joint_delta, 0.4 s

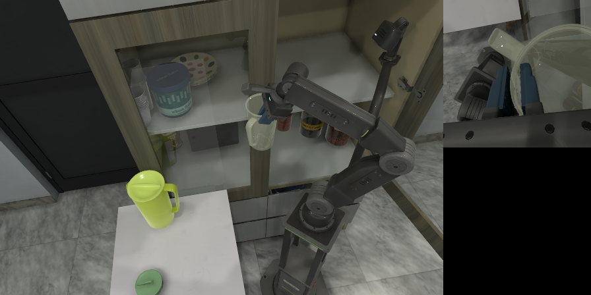R joints -11 -31 100 4 86 145, 229 6 659, 40 14 -90, 68 -71 19, 12. Camera -121 599 1315, 45 -49 -75, -80 -60 -8

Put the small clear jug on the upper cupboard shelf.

R610438523468540568492
